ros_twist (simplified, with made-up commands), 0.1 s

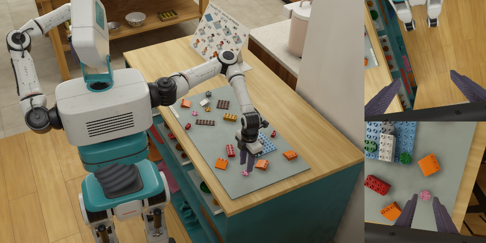R -145 -524 860, 0 0 -100, -99 -16 0, 39. L 440 -6 1171, 0 0 -100, 0 100 0, 128. Base. Camera -1179 69 2165, 71 -22 -67, -32 -95 -3

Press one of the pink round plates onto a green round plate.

right_twist: {linear: {x: 0.000, y: 0.000, z: 0.000}, angular: {x: 0.00, y: 0.00, z: 0.00}}
right_gripper: {position: 0.039}
left_twist: {linear: {x: 0.000, y: 0.000, z: 0.000}, angular: {x: 0.00, y: 0.00, z: 0.00}}
left_gripper: {position: 0.128}
cmd_vel: {linear: {x: 0.000, y: 0.000}, angular: {z: 0.00}}
